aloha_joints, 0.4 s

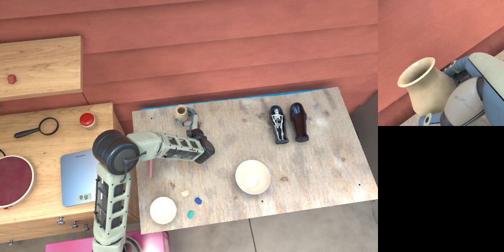R joints 14 38 -44 116 118 79 -60, 818 -410 825, 64 68 -35, 73 -68 0, 52, tips 14 9 105, 17 74 105, 3 73 105, -11 71 102, -23 69 92. Camera 248 -341 2026, 39 -7 -92, -14 -99 2
[0.242, 0.671, -0.775, 2.029, 2.066, 1.387, -1.044, 0.64, 0.014, 0.009, 0.105, 0.017, 0.074, 0.105, 0.003, 0.073, 0.105, -0.011, 0.071, 0.102, -0.023, 0.069, 0.092]

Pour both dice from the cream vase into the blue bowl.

[0.268, 0.543, -0.817, 2.047, 1.980, 1.335, -0.850, 0.46, 0.017, 0.054, 0.088, 0.017, 0.046, 0.101, 0.004, 0.059, 0.102, -0.010, 0.065, 0.101, -0.023, 0.069, 0.092]
